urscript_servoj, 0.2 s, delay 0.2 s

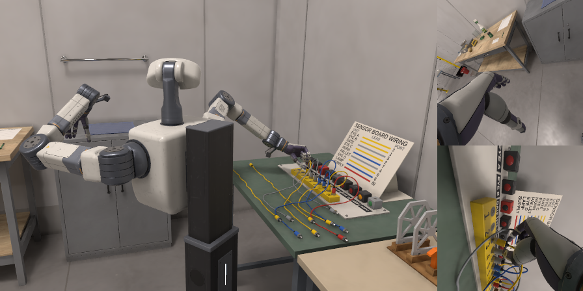R joints 114 57 110 84 -42 23 -123, -112 -773 80, -78 27 -56, -33 -94 0, 10, tips 15 29 124, 15 65 125, 6 44 70, -10 41 63, -22 39 56. L joints 87 11 -61 89 49 -104 62, 601 -8 279, 0 0 -100, -100 0 0, 96, tips 15 12 123, 21 -106 124, 4 -106 125, -13 -107 122, -28 -104 102. Torso joints 681. Base. Camera -799 889 710, 57 -77 -29, -80 -59 0
servoj([1.9880, 1.0023, 1.9247, 1.4730, -0.7298, 0.4089, -2.1527]) # right
rq_move(228) # right
set_thumb([0.015, 0.029, 0.124]) # right
set_index([0.015, 0.065, 0.125]) # right
set_middle([0.006, 0.044, 0.070]) # right
set_ring([-0.010, 0.041, 0.063]) # right
set_little([-0.022, 0.039, 0.056]) # right
servoj([1.5180, 0.1984, -1.0642, 1.5492, 0.8550, -1.8215, 1.0773]) # left
rq_move(0) # left
set_thumb([0.015, 0.012, 0.123]) # left
set_index([0.021, -0.106, 0.124]) # left
set_middle([0.004, -0.106, 0.125]) # left
set_ring([-0.013, -0.107, 0.122]) # left
set_little([-0.028, -0.104, 0.102]) # left
set_torso([0.681])
set_base([0.000, 0.000, 0.0000])

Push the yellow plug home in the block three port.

servoj([1.9964, 1.0004, 1.9164, 1.4736, -0.7276, 0.4108, -2.1588]) # right
rq_move(226) # right
set_thumb([0.015, 0.029, 0.125]) # right
set_index([0.015, 0.065, 0.126]) # right
set_middle([0.006, 0.044, 0.074]) # right
set_ring([-0.010, 0.041, 0.065]) # right
set_little([-0.021, 0.039, 0.059]) # right
servoj([1.5172, 0.1998, -1.0638, 1.5506, 0.8551, -1.8210, 1.0772]) # left
set_base([0.000, 0.000, -0.0001])
